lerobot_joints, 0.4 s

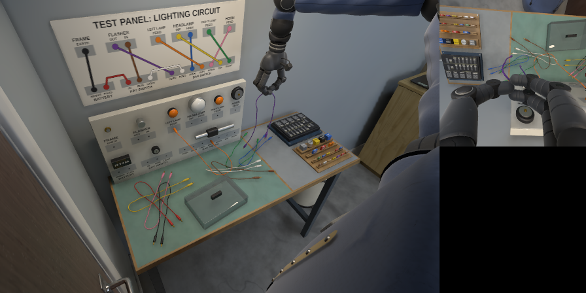R joints 124 62 -121 107 -84 14 51, 698 -489 382, 2 1 -100, 16 99 1, 0, tips 0 -9 157, 15 5 159, -15 3 159. Torso joints 878. Base. Camera 110 247 912, 57 -47 -68, -62 -79 3
{"j1.pos": 123.9, "j2.pos": 61.7, "j3.pos": -121.4, "j4.pos": 107.0, "j5.pos": -83.7, "j6.pos": 13.7, "j7.pos": 51.0, "grip.pos": 0, "thumb_x.pos": 0.0, "thumb_y.pos": -8.7, "thumb_z.pos": 156.9, "index_x.pos": 15.2, "index_y.pos": 4.6, "index_z.pos": 159.2, "middle_x.pos": -15.2, "middle_y.pos": 3.3, "middle_z.pos": 158.5, "t1.pos": 877.9, "forward.pos": 0.0, "left.pos": 0.0, "turn_left.pos": 0.0}

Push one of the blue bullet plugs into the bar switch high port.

{"j1.pos": 125.3, "j2.pos": 61.3, "j3.pos": -122.7, "j4.pos": 106.8, "j5.pos": -83.8, "j6.pos": 14.6, "j7.pos": 50.4, "grip.pos": 0, "thumb_x.pos": 0.0, "thumb_y.pos": -6.0, "thumb_z.pos": 155.3, "index_x.pos": 15.2, "index_y.pos": 2.6, "index_z.pos": 157.9, "middle_x.pos": -15.2, "middle_y.pos": 2.0, "middle_z.pos": 157.7, "t1.pos": 878.1, "forward.pos": 0.0, "left.pos": 0.0, "turn_left.pos": 0.0}
